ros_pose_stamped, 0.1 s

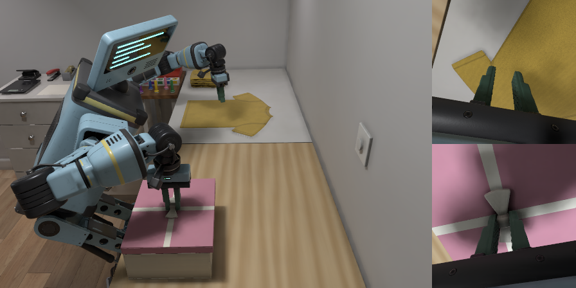R 249 -497 939, 0 0 -100, -96 29 0, 17. L 590 182 940, 7 -10 -99, 0 100 -10, 26. Base. Camera 178 -1295 1581, 21 84 -50, 96 -27 -4
right_pose: {position: {x: 0.2487, y: -0.4971, z: 0.9393}, orientation: {x: 0.597, y: -0.802, z: 0.000, w: 0.001}}
right_gripper: {position: 0.0173}
left_pose: {position: {x: 0.5897, y: 0.1818, z: 0.9397}, orientation: {x: -0.004, y: 0.998, z: -0.050, w: 0.033}}
left_gripper: {position: 0.0260}
base: {forward: 0.0000, left: 0.0000, turn_left: 0.000}

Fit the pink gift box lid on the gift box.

right_pose: {position: {x: 0.2455, y: -0.4971, z: 0.9362}, orientation: {x: 0.597, y: -0.802, z: 0.000, w: 0.001}}
right_gripper: {position: 0.0000}
left_pose: {position: {x: 0.5898, y: 0.1815, z: 0.9404}, orientation: {x: -0.004, y: 0.998, z: -0.050, w: 0.034}}
base: {forward: -0.0001, left: 0.0000, turn_left: -0.001}
